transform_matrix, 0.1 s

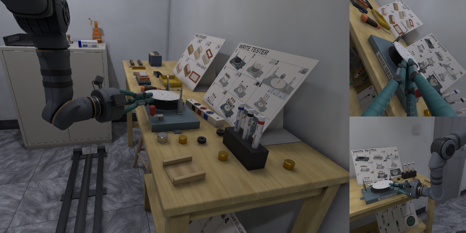R 618 -365 83, 52 -85 -9, 5 -8 100, 7. Base. Camera -97 -244 348, 87 -27 -42, -27 -96 6
matrix: 0.855 0.047 0.516 0.618 0.519 -0.076 -0.852 -0.365 -0.001 0.996 -0.089 0.083; gripper: 0.007
base: 0.000 0.000 0.000

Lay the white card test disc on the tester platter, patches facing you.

matrix: 0.851 0.048 0.523 0.626 0.525 -0.077 -0.848 -0.379 -0.001 0.996 -0.091 0.072
